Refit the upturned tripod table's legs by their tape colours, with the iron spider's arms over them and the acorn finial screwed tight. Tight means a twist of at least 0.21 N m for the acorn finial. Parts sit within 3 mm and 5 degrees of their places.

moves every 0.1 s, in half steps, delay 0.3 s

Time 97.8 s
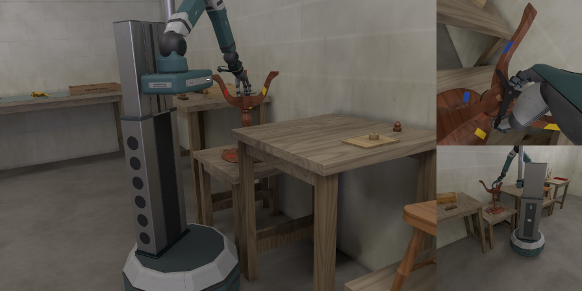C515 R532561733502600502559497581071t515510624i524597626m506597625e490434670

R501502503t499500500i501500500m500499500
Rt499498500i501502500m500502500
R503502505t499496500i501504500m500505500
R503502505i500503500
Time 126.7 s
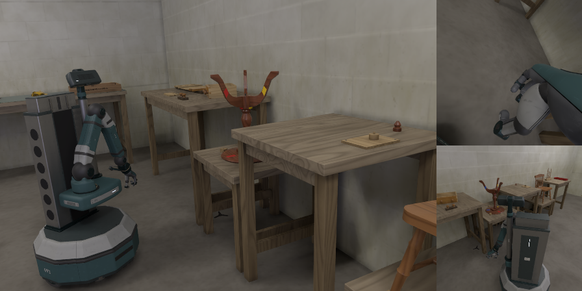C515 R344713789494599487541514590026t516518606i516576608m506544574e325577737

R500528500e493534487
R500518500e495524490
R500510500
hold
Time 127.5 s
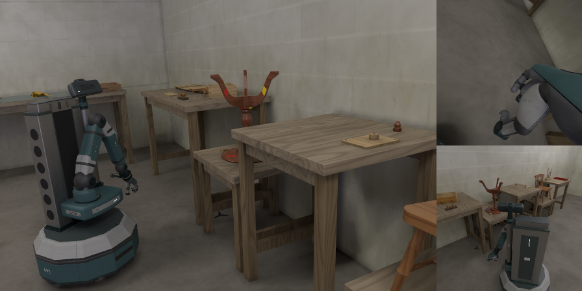C515 R344723789494599487541514590026t516518606i516576608m506544574e324587735

B500500492
B500500483
B500500474
R501500498 B500500467
B500500459
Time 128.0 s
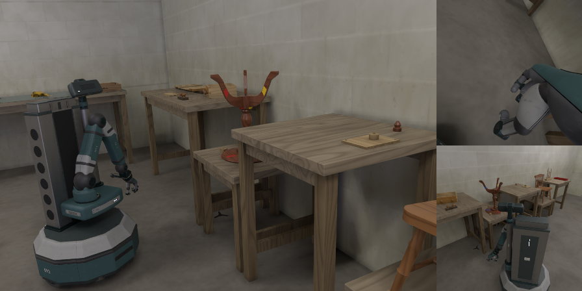C515 R346723789494599488542514590026t516518606i516576608m506544574e325587735

B500500452
B500500445
B500500439
B500500433
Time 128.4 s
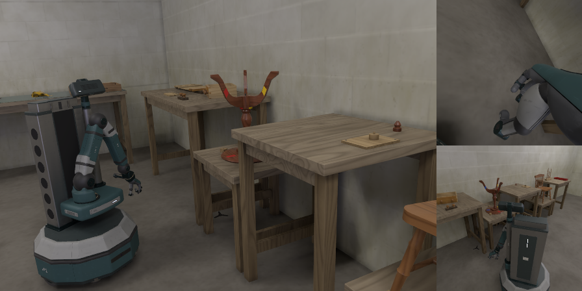C515 R354723783493599488551514585026t516518606i516576608m506544574e328587731

B500500429
R503500499 B500500424
B500500420
B500500418
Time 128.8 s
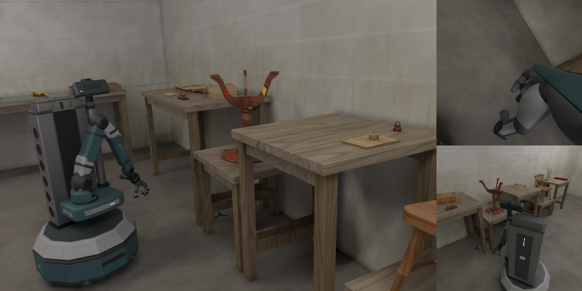C515 R367723770491599490566514574026t516518606i516576608m506544574e332587724

B500500417
B500500415
B500500415
B500500416
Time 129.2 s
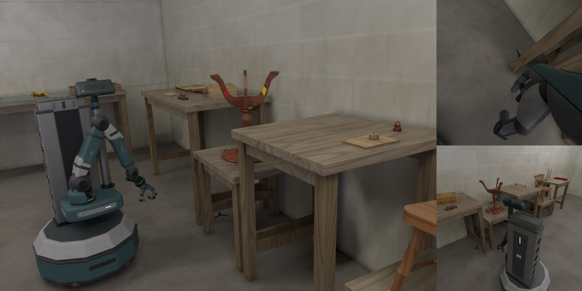C515 R380723752489599492582514556026t516518606i516576608m506544574e335587715

B500500418
B500500420
B500500423
B500500427
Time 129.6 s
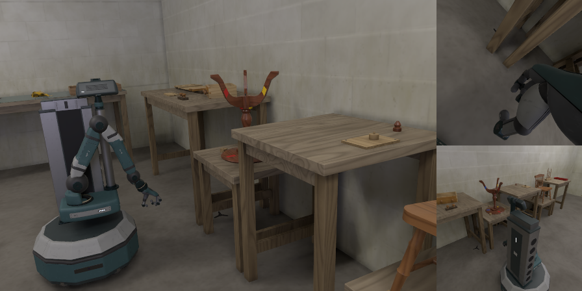C515 R389723729487599495593514534026t516518606i516576608m506544574e336587705

B500500432
B500500438
R500500500 B500500444
B500500450
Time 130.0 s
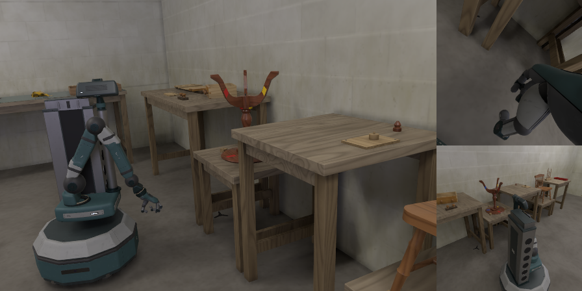C515 R391723708486599498598514513026t516518606i516576608m506544574e334587696

B500500457
R500500500 B500500465
B500500473
B500500481
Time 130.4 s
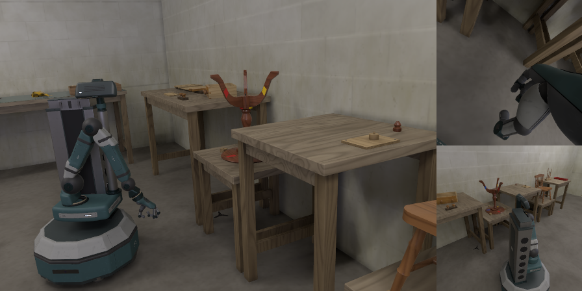C515 R390723692486599500599514497026t516518606i516576608m506544574e332587690

R500500500 B500500490
R499500502
B495500500
B487500501
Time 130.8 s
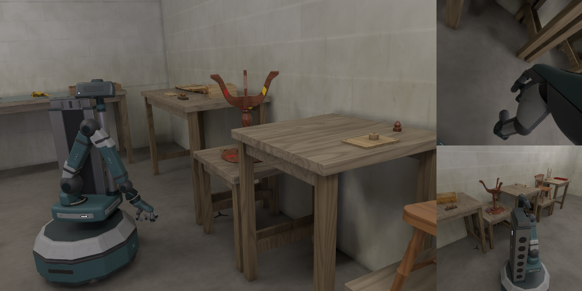C515 R389723685486599501598514489026t516518606i516576608m506544574e331587688

B479500501
B473500501
B466500500
B460500500
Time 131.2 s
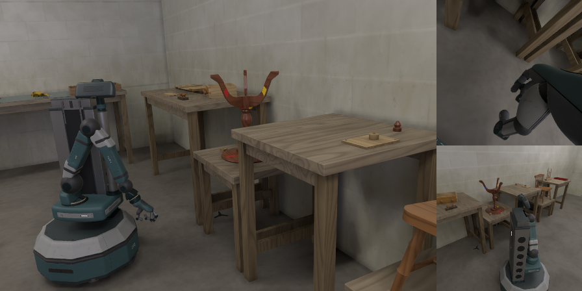C515 R389723689486599501598514489026t516518606i516576608m506544574e332587693

B454500500
B449500500
B444500500
B439500500
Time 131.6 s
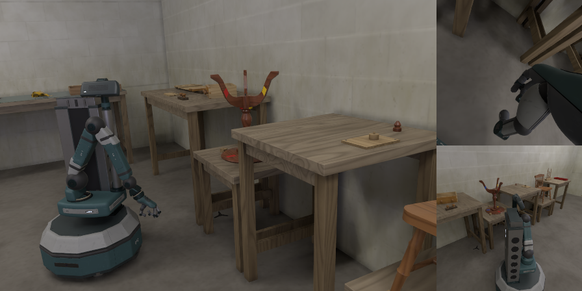C515 R392723704486599501598514489026t516518606i516576608m506544574e335587709

B435500500
B432500500
B429500501
B428500501
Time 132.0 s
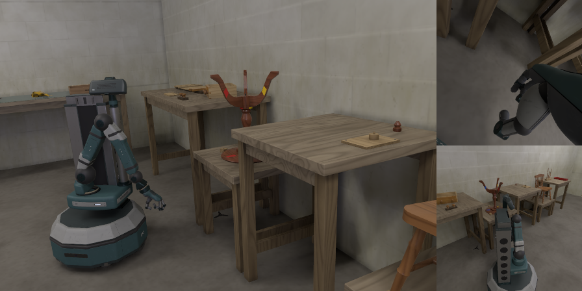C515 R396723728486599501598514489026t516518606i516576608m506544574e339587734

B426500500
B426500500
B426500500
B428500500
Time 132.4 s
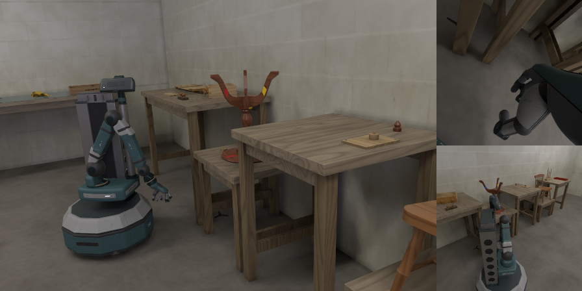C515 R401723758486599501598514489026t516518606i516576608m506544574e345587764

B429500500
B431500500
R500500500 B434500500
B438500500
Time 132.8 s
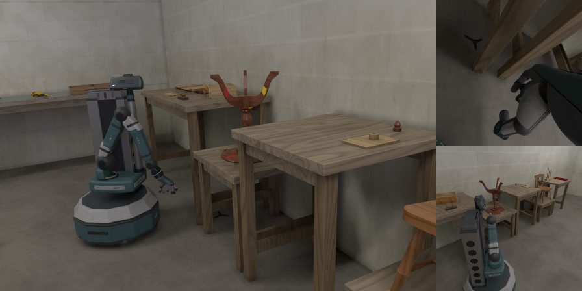C515 R407723789486599501598514489026t516518606i516576608m506544574e350587795

B442500501
B447500501
B452500500
B458500500
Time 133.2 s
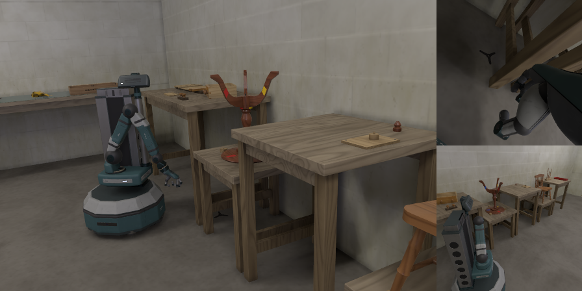C515 R412723816486599501598514489026t516518606i516576608m506544574e355587821

B464500500
B471500500
B478500500
B485500500
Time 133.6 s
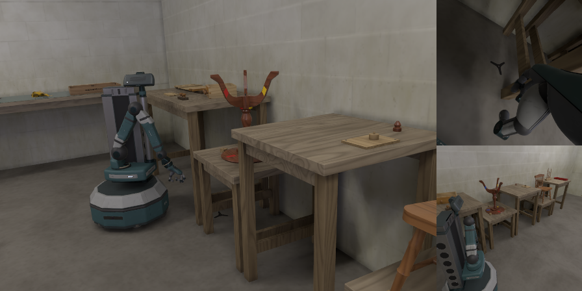C515 R415723836486599501598514490026t516518606i516576608m506544574e358587840

B492500500
hold
hold
hold
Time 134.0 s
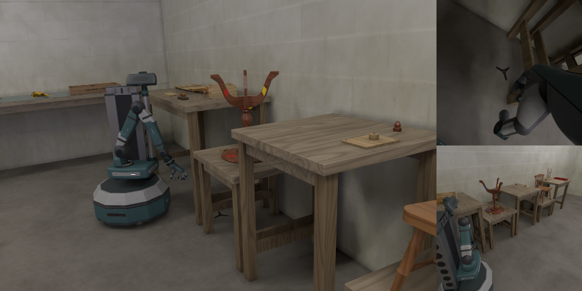C515 R417723844486599501598514490026t516518606i516576608m506544574e359587847

R516516503
R534534504499498497500
R553552506499496496500
R564562510500496494500
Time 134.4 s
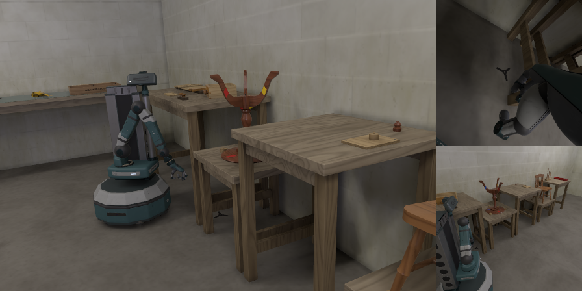C515 R417724844486599501599514490026t516518606i516576608m506544574e361588847

R570570511500496494500
R571570514500496494500
R570570516500494494500
R571570514500496494500
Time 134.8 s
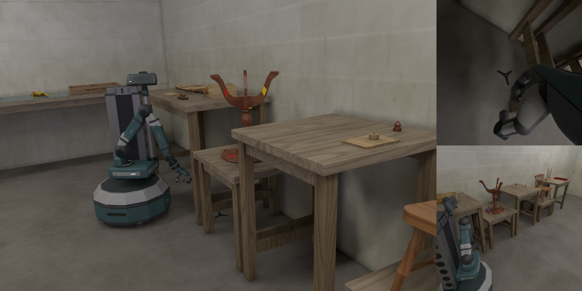C515 R429735846489599501599511492026t516518606i516576608m506544574e377599846

R571570514500496494500
R574568513500496492500
R575566509
R577564503500498494500
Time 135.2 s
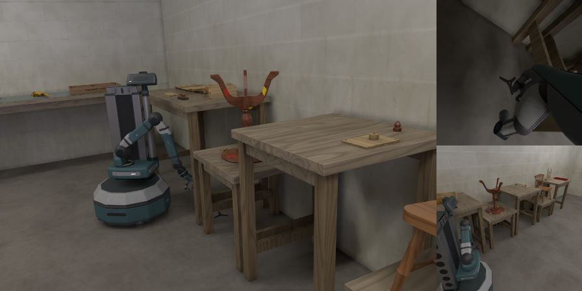C515 R444750849492600500600508495026t516518606i516576608m506544574e391615848

R578562497500500494500
R580562494
R579560487499502496500
R578556485500502494500
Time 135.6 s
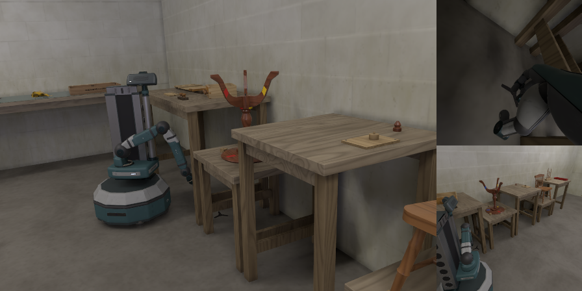C515 R460765850496600500600504497026t516518606i516576608m506544574e400632848

R571548482
R560542483499502496500
R546532487
R534522492
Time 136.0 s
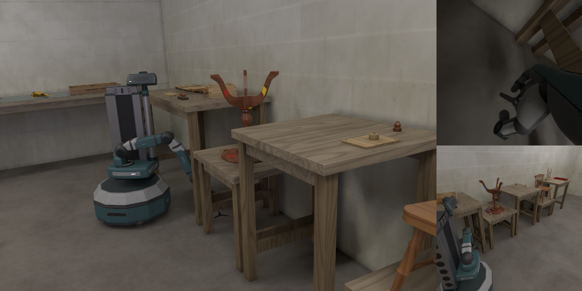C515 R477777848498600500600502496026t516518606i516576608m506544574e405650847

R518510495501502498500
R505502497
hold
hold
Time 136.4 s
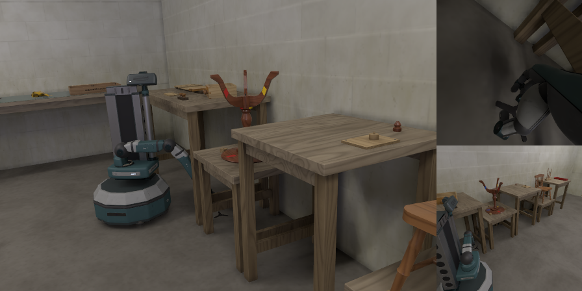C515 R485784846499600500600501495026t516518606i516576608m506544574e406659846

R500500500
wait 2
R501504496
R502510492
R503518490
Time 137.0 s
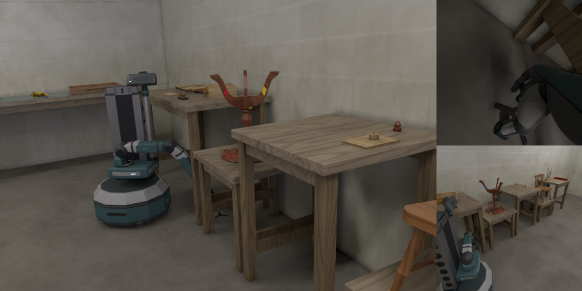C515 R486784846500600500600500494026t516518606i516576608m506544574e406659846

R506520487500502500500
R507522485501502498500
R504522487501502498500
R503522490
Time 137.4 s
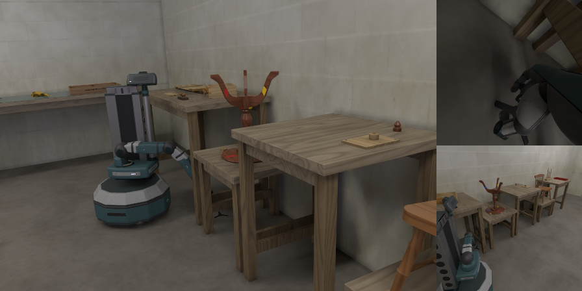C515 R487787844499600500600501494026t516518606i516576608m506544574e406663845

R502520494
R501514498
R500510500500500500500
hold
